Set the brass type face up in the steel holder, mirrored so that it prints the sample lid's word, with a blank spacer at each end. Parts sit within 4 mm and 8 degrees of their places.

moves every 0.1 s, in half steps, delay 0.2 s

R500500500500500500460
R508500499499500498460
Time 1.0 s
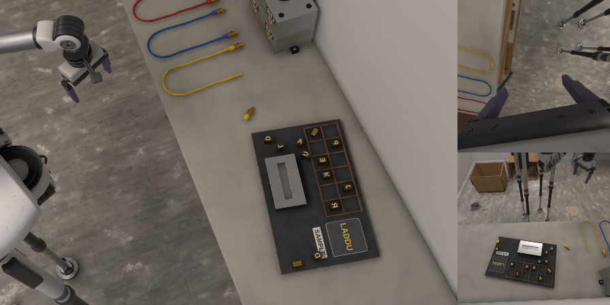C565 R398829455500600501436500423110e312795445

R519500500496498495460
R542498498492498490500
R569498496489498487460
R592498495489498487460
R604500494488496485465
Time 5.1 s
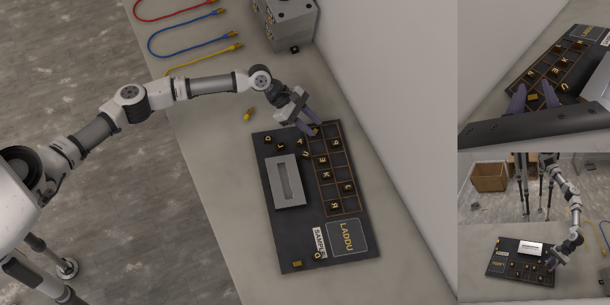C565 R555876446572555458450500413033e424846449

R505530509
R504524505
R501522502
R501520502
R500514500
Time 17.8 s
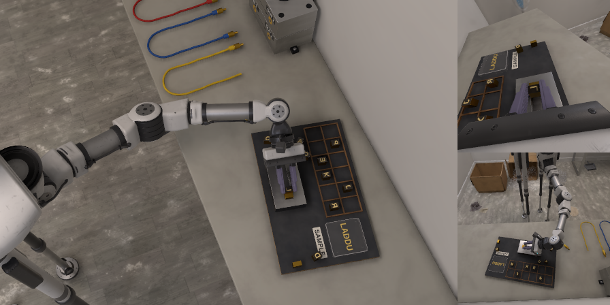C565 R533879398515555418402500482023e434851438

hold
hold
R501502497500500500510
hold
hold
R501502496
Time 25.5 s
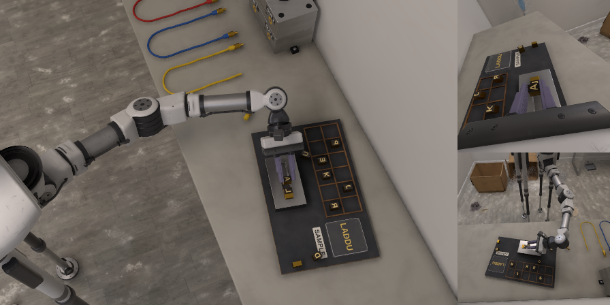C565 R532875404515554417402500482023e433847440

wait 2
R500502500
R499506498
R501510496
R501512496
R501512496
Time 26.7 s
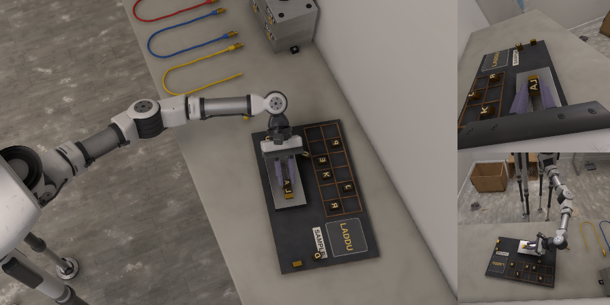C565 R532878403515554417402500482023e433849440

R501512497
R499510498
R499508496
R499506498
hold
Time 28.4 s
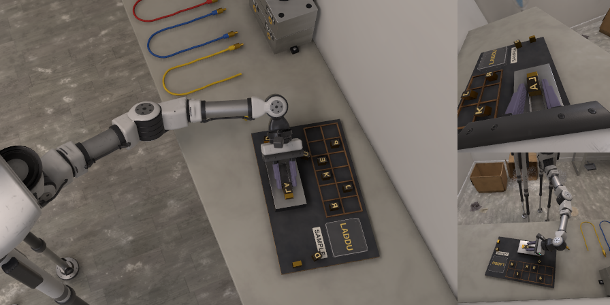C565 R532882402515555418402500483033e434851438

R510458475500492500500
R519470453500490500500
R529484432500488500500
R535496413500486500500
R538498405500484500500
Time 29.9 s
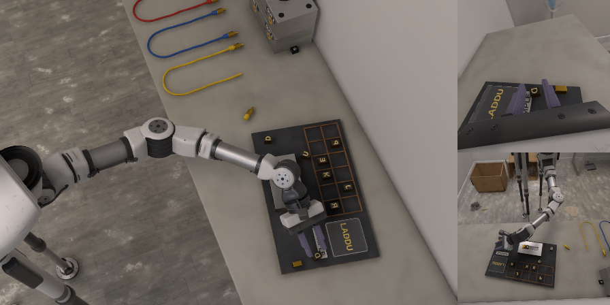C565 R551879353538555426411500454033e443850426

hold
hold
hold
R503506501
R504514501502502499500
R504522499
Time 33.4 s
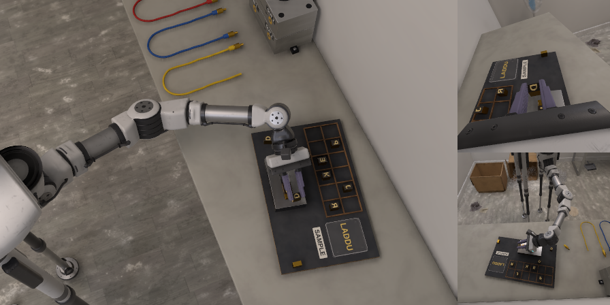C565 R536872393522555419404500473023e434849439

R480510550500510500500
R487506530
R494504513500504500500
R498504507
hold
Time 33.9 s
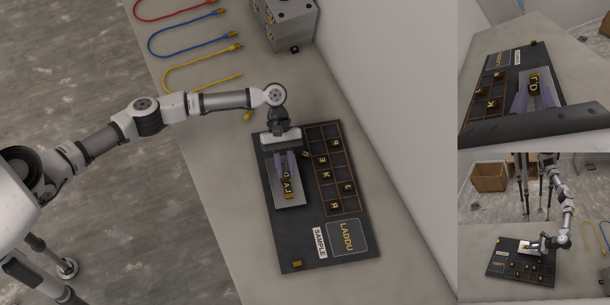C565 R531875408515554418402500482023e433847440

hold
hold
R501502497
R501506497
R501510497
R501512497
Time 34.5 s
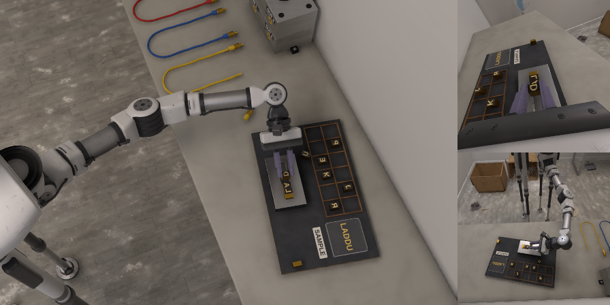C565 R531875408515554417402500483023e434847440

R501512496
R499512498
R500512500
R500512500
R499510498
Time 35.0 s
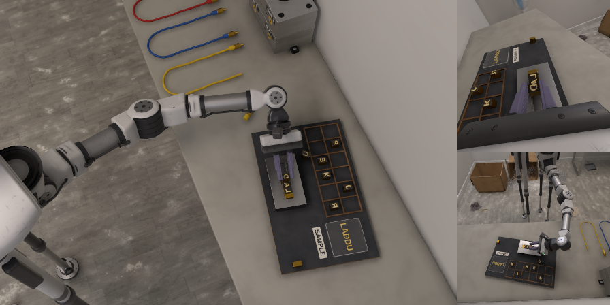C565 R531878408515554417402500483023e434848439

R499510498
R501510497
R501512496
R501510496
hold
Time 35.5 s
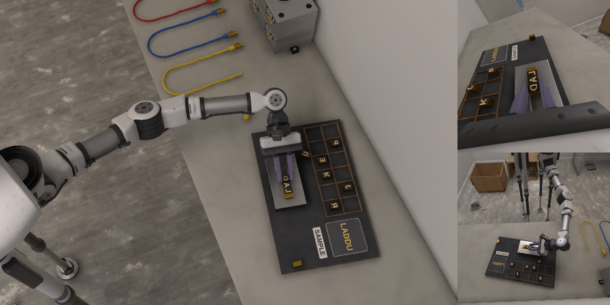C565 R531881407515554417402500483023e434850439

hold
R502502499501502502510
hold
hold
hold
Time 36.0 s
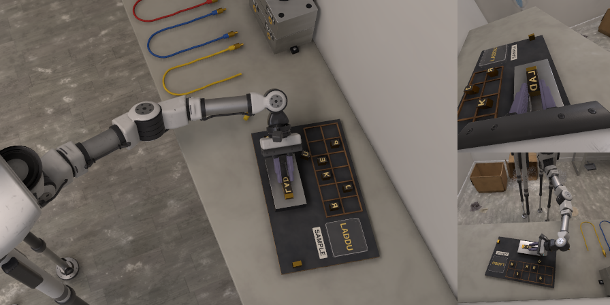C565 R531882407514554417401500483023e434850438

R500502500
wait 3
R500488500
R500474500502498499500
R499458503502490499500
R498456505500482500500
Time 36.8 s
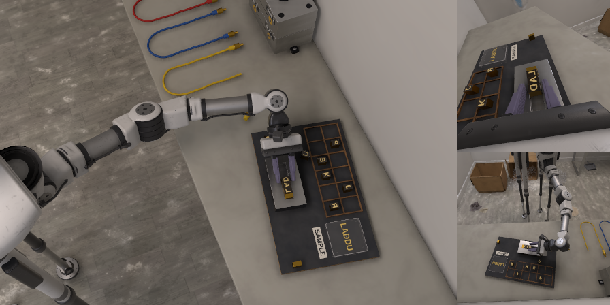C565 R531881407514555417401500483033e435850438

R497466510501472502500
R498482511501464502500
R497494516500460500500e432512554
R495498517500460500500e435506549
R496500518503460501500e440504541
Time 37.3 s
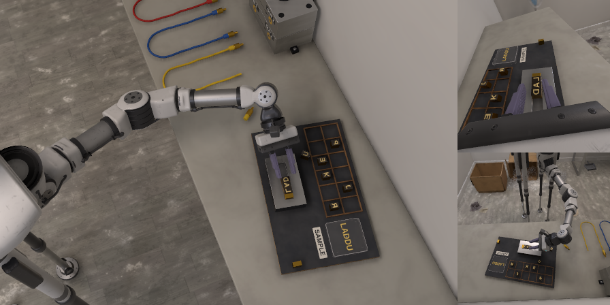C565 R531873408529556422406500465033e425850448

R496500518503460501500e445502535
R496500518501460502500
R494500519501460502500
R494500519501462502500
R496500518501462502500
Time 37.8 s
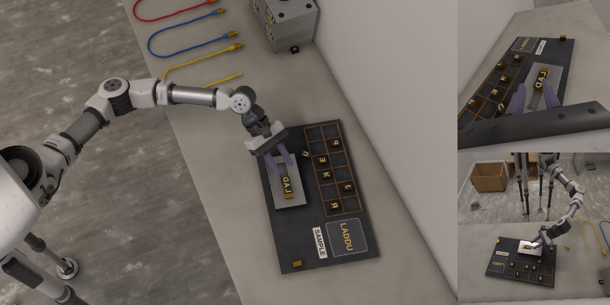C565 R530873413554558438425500434033e410850459

R496500518501460502500
R495500517501460502500
R494500519501460502500
R494502519501460504500
R494502519501460504500
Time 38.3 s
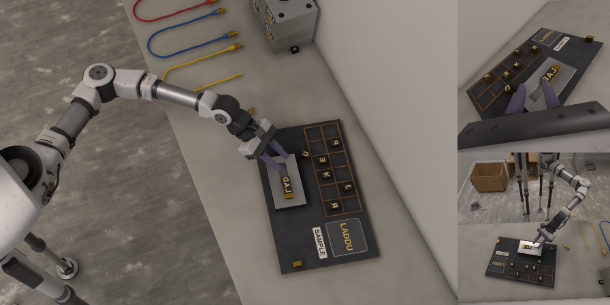C565 R529873418571559461452500412033e401841465

R496500518499460504500
R496500518499460504500
R496500518499460503500
R494500519501458502500
R495500521501458502500
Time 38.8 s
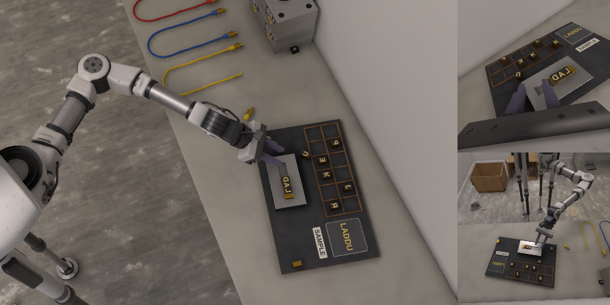C565 R528873422578561486482500402033e400833466

R495500521501460502500
R494502519499460503500
R494502519499460503500
R494502519499460503500
R495500521499460504500
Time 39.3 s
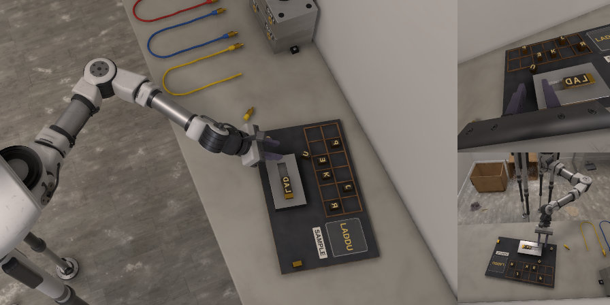C565 R527873427577562514518500402033e404836464

R494500519501460504500
R494500519501460502500
R494502519499460503500
R494500519499460503500
R494500519499460503500
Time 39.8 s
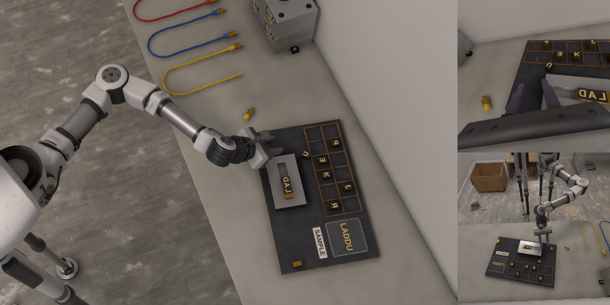C565 R525873433565564542554500416033e413836459

R494500519499460503500
R492500520499460503500
R492500518498460501500e539484471
R492502518498460501500e537466472
R492500520498460501500
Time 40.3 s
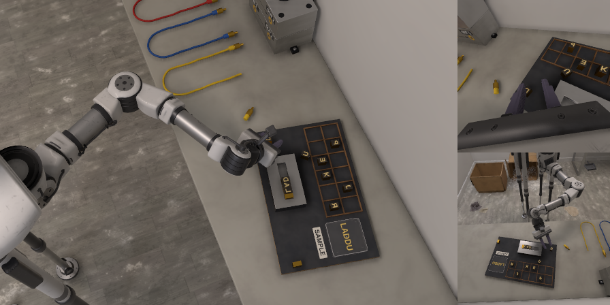C565 R523873438545566560580500440033e422836453

R492500520499460503500
R493508517499460503500
R493512517498460501500
R493522515498460501500
R494528513498464501500
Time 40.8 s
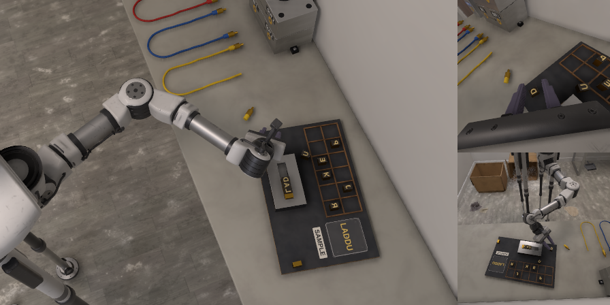C565 R521873443520567571596500472033e431833445

R496528508500474500500
R498518505500482500500
R499508503
hold
R500502500
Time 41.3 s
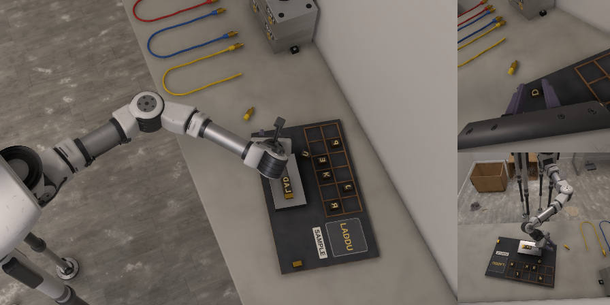C565 R520879445500568573600500499033e437836438

hold
hold
hold
R498506501
R497514503e499498503
R495522504500498500500e497492503
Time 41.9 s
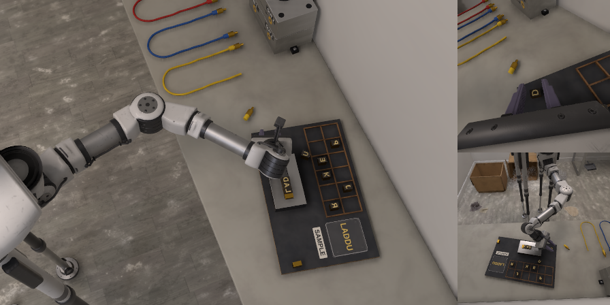C565 R520880445500568573600500501033e437837437

R497522503e502492499
R498522501e503496497
R500520500e502496499
R500514500e500494500
R500508500e498490501
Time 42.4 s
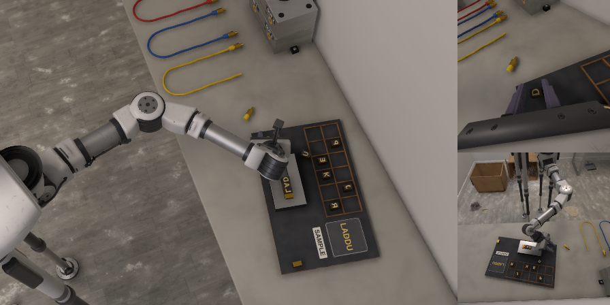C565 R519884446499568573600500501033e437836438

hold
hold
hold
R500500500500500500478
hold
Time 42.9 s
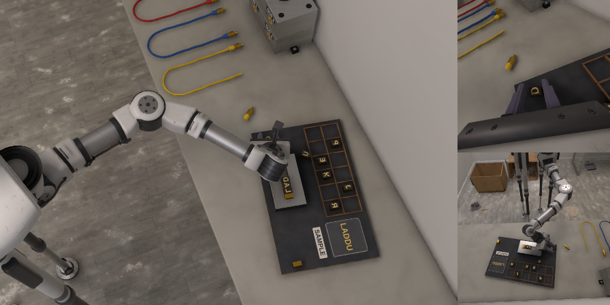C565 R519886446499568573600500501033e437834437

hold
hold
hold
hold
hold
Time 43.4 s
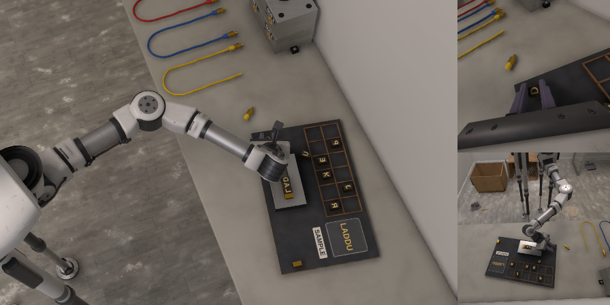C565 R519886446499568573600500501023e437834437

hold
R500482500
R502462499
R505442490500498500500
R508436476500494500500e520434472
R517448452500490500500e532428448
R524466430500488500500e542446428
R530490413500488500500e550470410
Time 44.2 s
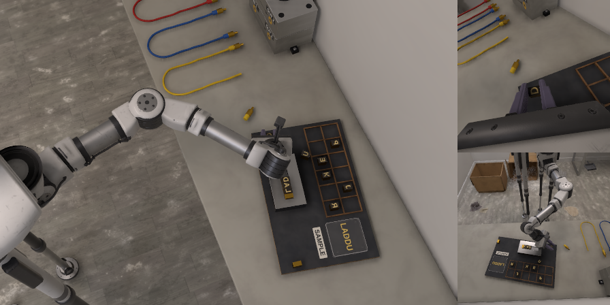C565 R520877444498568573600500503023e439827435

R531500410500486500500e548492404
R528506418500486500500
R522512432500488500500
R518512455500492500500
R509508473
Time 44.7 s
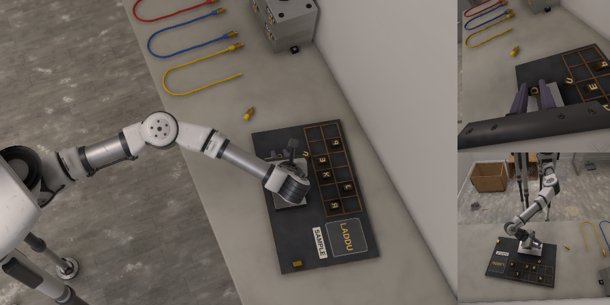C565 R527873423489569572599500514023e450821413

R504502488499498498500
R501502496
hold
hold
hold
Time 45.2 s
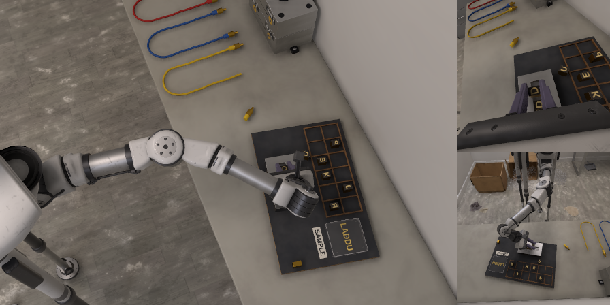C565 R529875416487569571598499519023e453824405

R500500500
R503504497
R504508494
R504510494
R501510497
R501510497
R499510498
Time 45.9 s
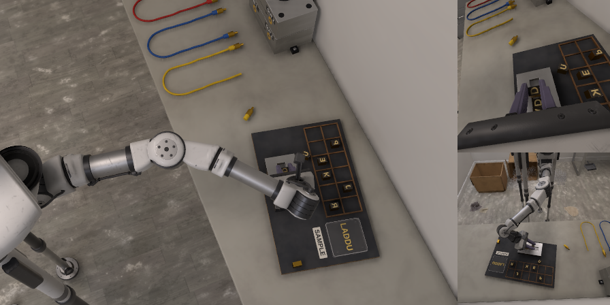C565 R530876416487569571598500519023e453825404

R499510498
R500510500
R502510499
R501512497
R501512496
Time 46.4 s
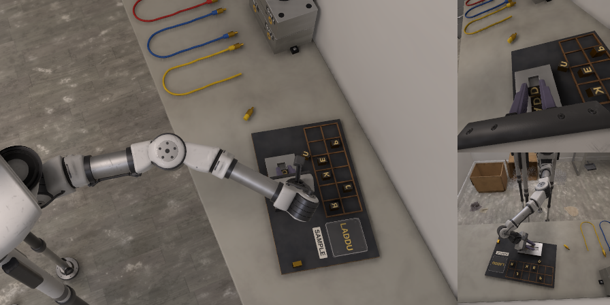C565 R530879415487569571598500519023e453826403

R501510496
R501508496
R501504496500500500500
hold
hold
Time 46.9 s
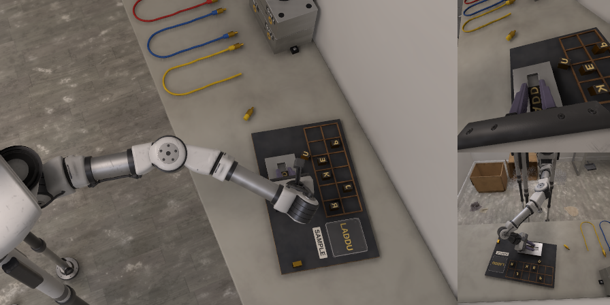C565 R530882415487569572598500519023e454828402

R500500500500500500500
hold
hold
hold
R500500500
hold
hold
hold
R500500500500500500510
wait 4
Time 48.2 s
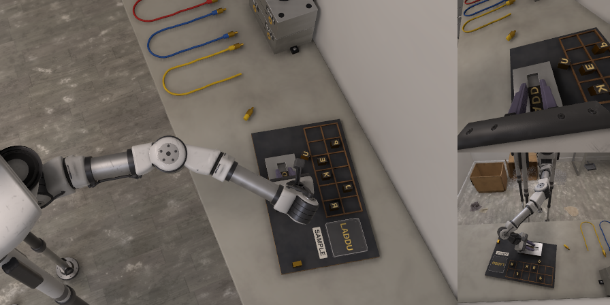C565 R530882415487568572598500519025e454828402

hold
R499488498
R501474497500502500500
R508462504498508501500
R516460514496518501496
R529470528496528499500
R541486538496534499500
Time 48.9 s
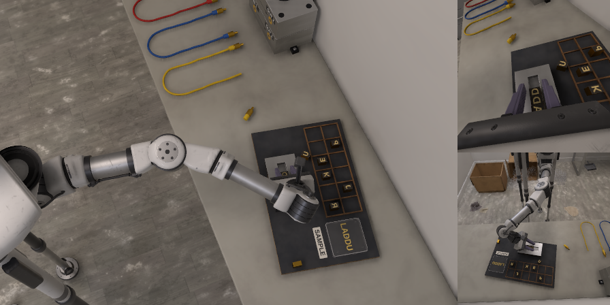C565 R530877415488569572599500516033e453825403

R551502547494538500500
R554512549494538500500
R548522544494538500500
R541530536494536500500
R528526526496528499500
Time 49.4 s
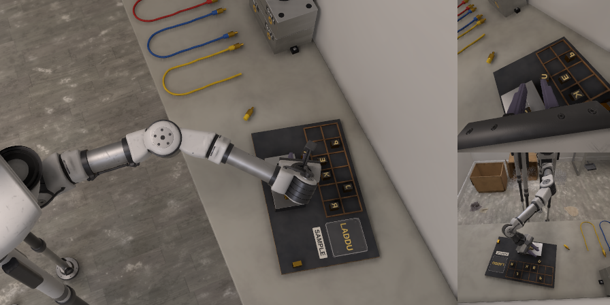C565 R541874424509572569599500487029e451822411

R516518515497518499500
R508510505498508501500
R503506503
hold
hold
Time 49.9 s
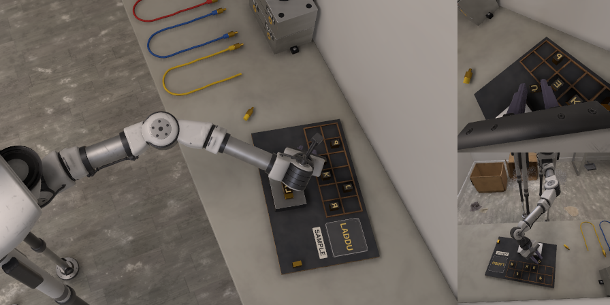C565 R548879430522574563594500467029e449823417

hold
R499508503500502500500
R499514504
R499522504
R500524500
R500524500502502499500
